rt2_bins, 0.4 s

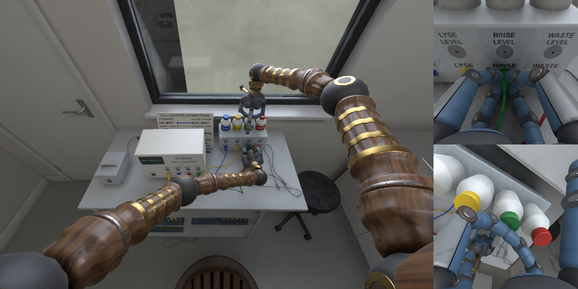R 887 -199 1060, 2 -3 -100, -25 -97 2, 0, tips 0 -7 155, 129 0 171, 0 7 155, -116 0 177. L 800 -203 873, 93 3 -37, 28 -70 66, 6, tips 0 13 176, 14 -5 178, -1 -13 178, -11 -2 179. Base. Head 0 50. Camera 108 -1 1747, 64 0 -77, 0 -100 0

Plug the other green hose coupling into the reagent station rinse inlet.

0 128 128 128 128 128 128 255 128 128 128 128 128 128 128 128 128 128 128 128 119 127 128 128 128 128 255 128 128 128 128 128 128 128 128 128 128 128 128 128 128 128 128 128
